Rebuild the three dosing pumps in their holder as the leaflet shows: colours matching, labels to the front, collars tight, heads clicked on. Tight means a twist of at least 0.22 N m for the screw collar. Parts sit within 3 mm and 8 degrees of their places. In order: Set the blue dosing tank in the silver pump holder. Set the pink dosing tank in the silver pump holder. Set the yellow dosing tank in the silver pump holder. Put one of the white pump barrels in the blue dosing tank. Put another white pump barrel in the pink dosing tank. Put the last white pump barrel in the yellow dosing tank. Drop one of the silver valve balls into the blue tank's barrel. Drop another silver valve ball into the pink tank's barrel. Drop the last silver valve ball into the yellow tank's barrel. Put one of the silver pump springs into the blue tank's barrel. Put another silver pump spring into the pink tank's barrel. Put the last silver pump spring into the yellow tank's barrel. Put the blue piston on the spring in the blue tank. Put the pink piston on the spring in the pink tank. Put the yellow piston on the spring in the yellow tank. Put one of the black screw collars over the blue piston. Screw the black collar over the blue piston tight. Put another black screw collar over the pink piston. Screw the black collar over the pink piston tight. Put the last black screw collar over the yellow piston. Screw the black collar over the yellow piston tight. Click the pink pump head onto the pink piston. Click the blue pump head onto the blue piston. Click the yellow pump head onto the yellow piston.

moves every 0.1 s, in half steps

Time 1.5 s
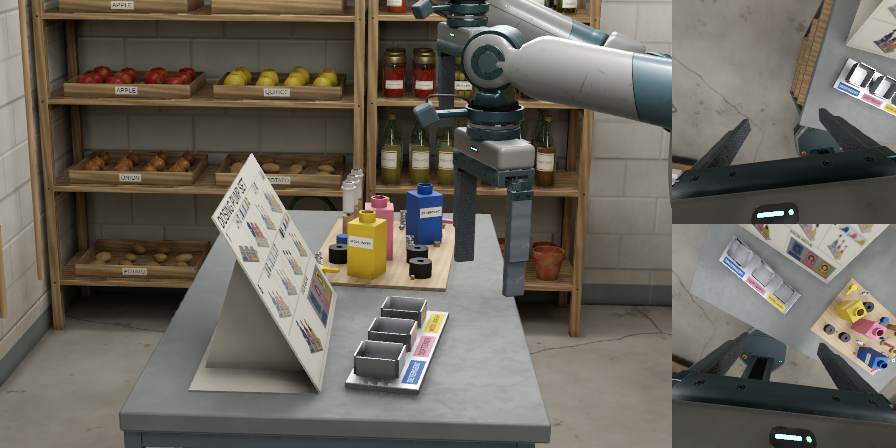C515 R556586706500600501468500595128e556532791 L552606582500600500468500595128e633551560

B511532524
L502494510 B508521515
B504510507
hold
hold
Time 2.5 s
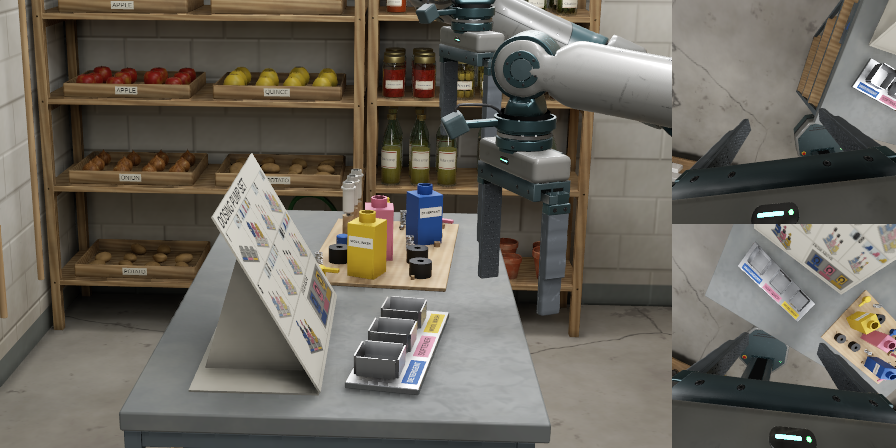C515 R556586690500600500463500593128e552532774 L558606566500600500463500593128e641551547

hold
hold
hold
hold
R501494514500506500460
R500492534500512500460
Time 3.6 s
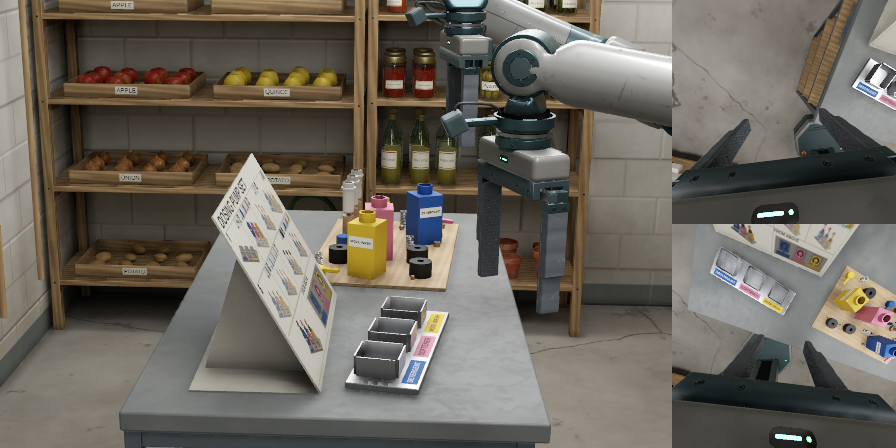C515 R555590711500600500487500599074e558537794 L558606566500600500463500593128e641551547

R496550630500546500500e550556618
R496548630500546500500e557558613
R496548630501546498500e562560609
R496548630501546498500
R496548630503546500500
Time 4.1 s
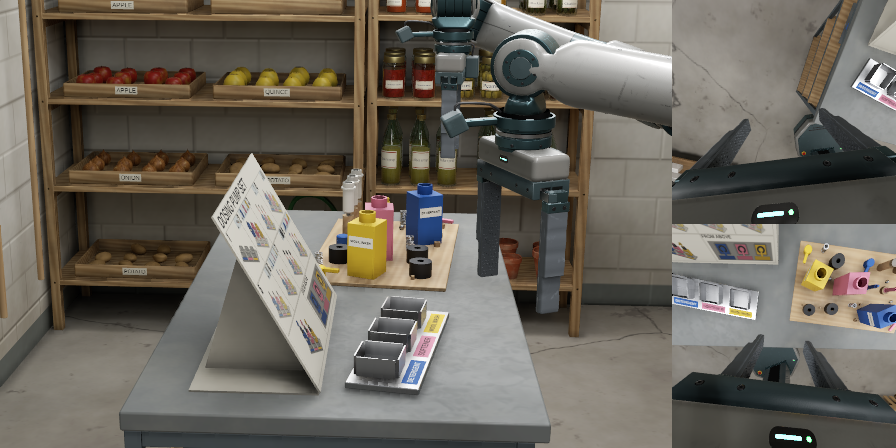C515 R553601738500600499521501598074e570550820 L558606566500600500463500593128e641551547

R496550630502546501500
R497550628502546501500
R496548630502546501500
R496548630502544501500
R495548628502544501500
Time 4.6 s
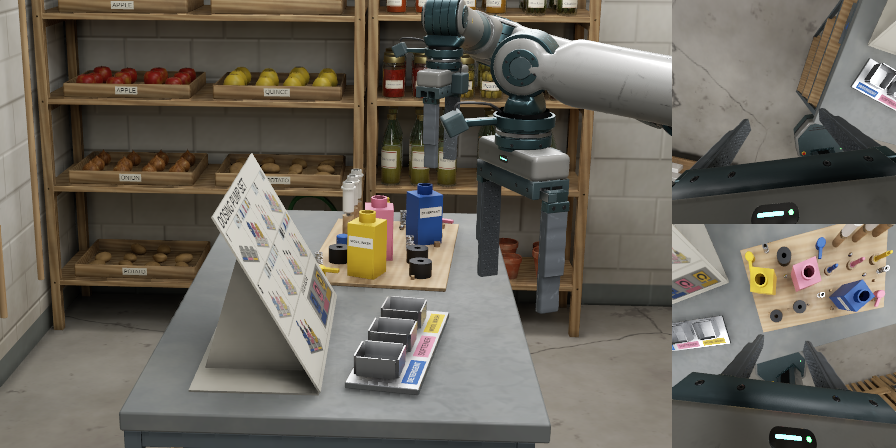C515 R551612765500600499552501586074e589565839 L558606566500600500463500593128e641551548

R495548628503546500500
R496548627503546500500
R497548628503546500500
R497548628502546501500e586550535
R497548628502546501500e579546527
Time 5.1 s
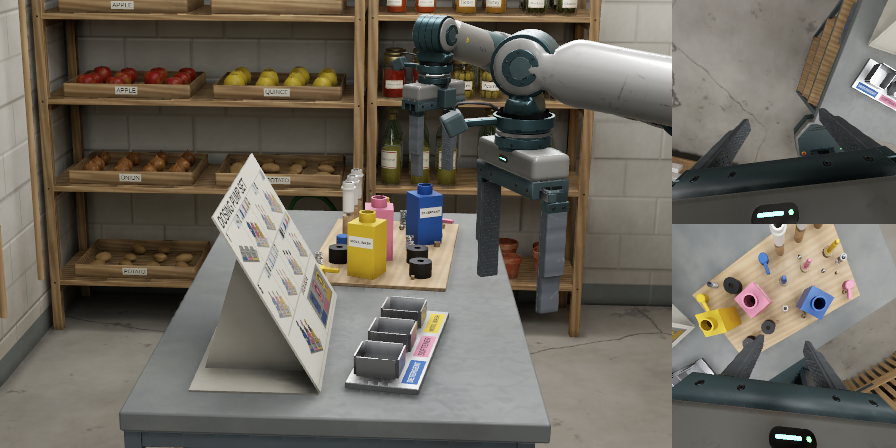C515 R550622789500600500575500567074e608576850 L558606566500600500463500593128e641551548

R497544620502542501500e570542522
R496540608502538501500e555530515
R498532584502530501500e539520509
R499522557502522501500e525516505
R501508530e513504503
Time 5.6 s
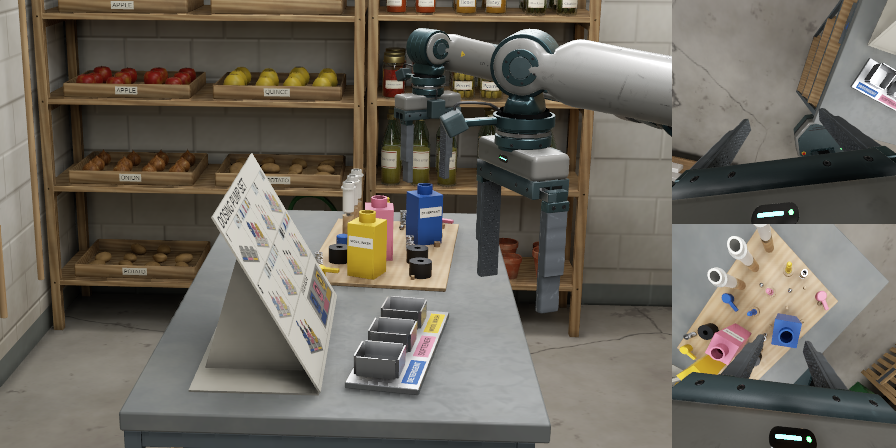C515 R548631813500600499591500542074e621583854 L558606566500600500463500593128e640551548

R501502511e504500501
Re496496499
hold
hold
R503496500500500500500
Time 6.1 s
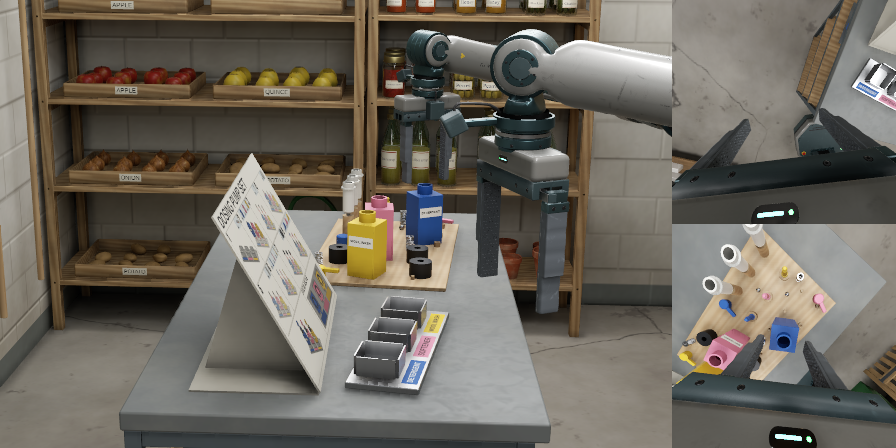C515 R548632815500600500592500540074e622584854 L558606566500600500463500593128e640551548

hold
R503502500
R501512498
R503528497
R503544497
R504550498
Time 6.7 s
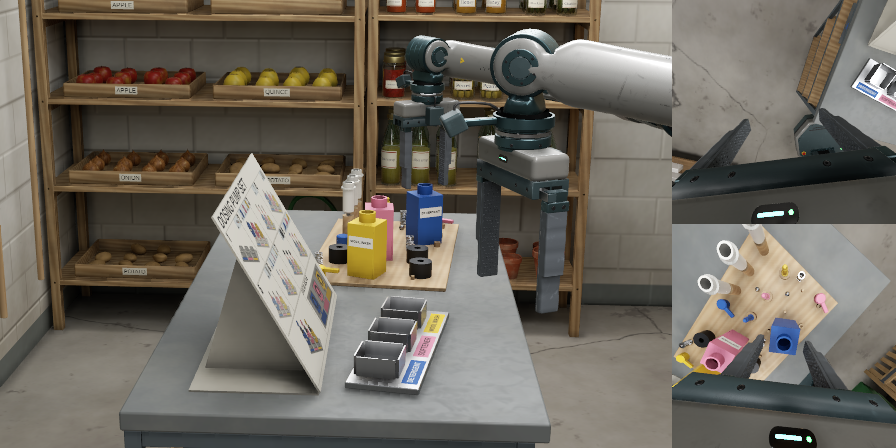C515 R548635815500600500592500540074e622584854 L558606566500600500463500593128e640551548

R503546500
R503534500
R503526500
R503516500
R501508498e494504498
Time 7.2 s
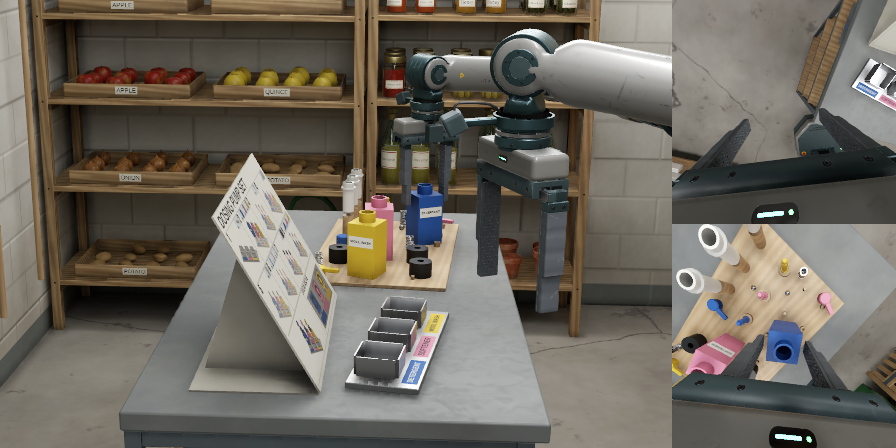C515 R548644815500600500592500540074e624584854 L558606566500600500463500593128e640551548

Re494506498
hold
hold
hold
R504498498500498500460
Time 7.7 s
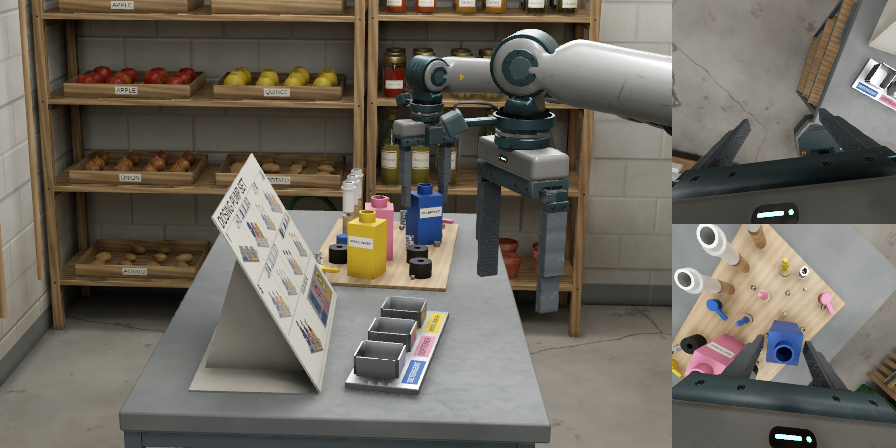C515 R548644815500600500592500540074e623585854 L558606566500600500463500593128e640551548

R504498498500498500460
R503498500500500500460
hold
R501496498
R501496498500500500460
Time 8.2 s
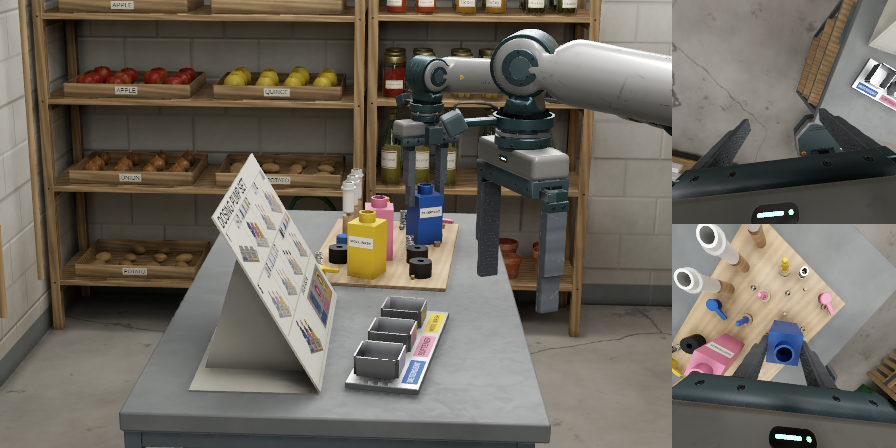C515 R548644815500600500592500540055e624585854 L558606566500600500463500593128e640551548

R501496498500500500490
R503496500500500500490
R504498498500500500490
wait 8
R503496500
R504494498
hold
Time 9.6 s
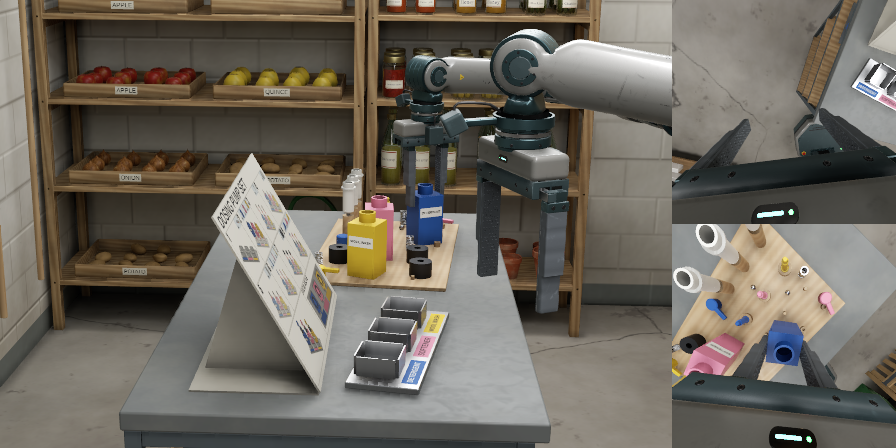C515 R548644815500600500592500540055e623584854 L558606566500600500463500593128e640551548

hold
hold
R503476497
R503456490502498501500
R503428466502494501500
